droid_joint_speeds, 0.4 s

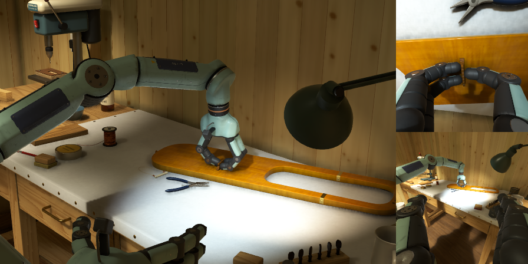R joints 12 16 -5 122 44 91 -76, 508 -109 238, 19 98 -8, 98 -19 -4, 152, tips 0 -92 177, 15 90 178, -15 90 178. L joints 38 50 16 42 -61 86 -75, 660 700 24, 8 15 -99, -90 44 0, 4, tips 0 16 159, 15 -11 159, -15 -10 160. Torso joints 447. Camera 604 -884 664, -1 95 -32, 100 1 1

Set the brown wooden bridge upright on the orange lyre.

[0.00, 0.00, 0.00, 0.00, 0.00, 0.00, 0.00, 0.00, 0.000, 0.000, 0.000, 0.000, 0.000, 0.000, 0.000, 0.000, 0.000, -0.01, -0.11, -0.01, 0.05, 0.01, 0.05, -0.04, 0.88, 0.000, 0.016, 0.001, 0.000, -0.017, 0.001, 0.000, -0.022, 0.001, 0.000]
